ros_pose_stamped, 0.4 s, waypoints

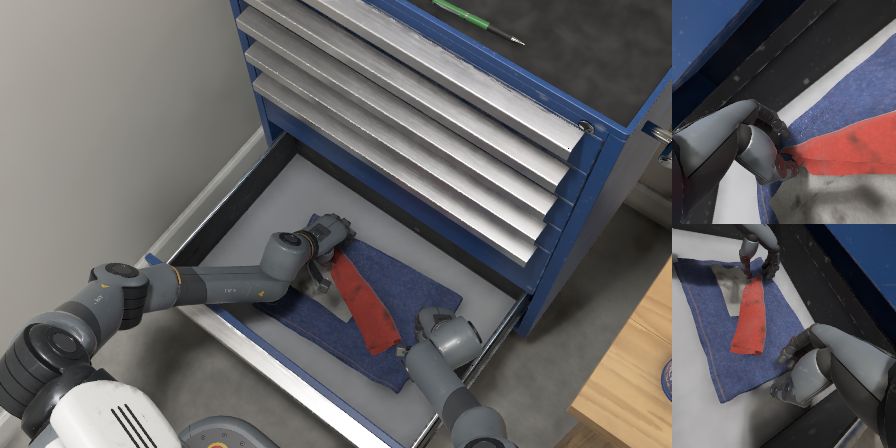R 548 -55 256, -27 -6 -96, 74 63 -25, 30, tips 16 24 123, 26 70 125, 6 70 125, -15 71 121. L 610 220 204, 7 0 -100, -100 -2 -7, 38, tips 16 -19 124, 26 -74 125, 6 -74 125, -15 -75 121. Base. Camera 145 -284 1879, 28 30 -91, 63 -77 -6
right_pose: {position: {x: 0.5482, y: -0.0554, z: 0.2557}, orientation: {x: -0.421, y: -0.896, z: 0.085, w: 0.113}}
right_gripper: {position: 0.0300}
right_thumb: {thumb_x: 0.0165, thumb_y: 0.0236, thumb_z: 0.1234}
right_index: {index_x: 0.0256, index_y: 0.0700, index_z: 0.1249}
right_middle: {middle_x: 0.0056, middle_y: 0.0702, middle_z: 0.1248}
right_ring: {ring_x: -0.0147, ring_y: 0.0707, ring_z: 0.1214}
left_pose: {position: {x: 0.6101, y: 0.2198, z: 0.2039}, orientation: {x: -0.714, y: 0.699, z: -0.024, w: 0.027}}
left_gripper: {position: 0.0385}
left_thumb: {thumb_x: 0.0164, thumb_y: -0.0194, thumb_z: 0.1235}
left_index: {index_x: 0.0260, index_y: -0.0744, index_z: 0.1247}
left_middle: {middle_x: 0.0056, middle_y: -0.0744, middle_z: 0.1247}
left_ring: {ring_x: -0.0151, ring_y: -0.0748, ring_z: 0.1211}
base: {forward: 0.0000, left: 0.0000, turn_left: 0.000}

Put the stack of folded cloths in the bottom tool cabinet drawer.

right_pose: {position: {x: 0.5482, y: -0.0554, z: 0.2557}, orientation: {x: -0.421, y: -0.896, z: 0.085, w: 0.112}}
left_pose: {position: {x: 0.6060, y: 0.2199, z: 0.2029}, orientation: {x: -0.714, y: 0.699, z: -0.026, w: 0.029}}
left_gripper: {position: 0.0395}
left_thumb: {thumb_x: 0.0165, thumb_y: -0.0193, thumb_z: 0.1235}
left_index: {index_x: 0.0262, index_y: -0.0743, index_z: 0.1247}
left_middle: {middle_x: 0.0056, middle_y: -0.0742, middle_z: 0.1246}
left_ring: {ring_x: -0.0153, ring_y: -0.0746, ring_z: 0.1211}
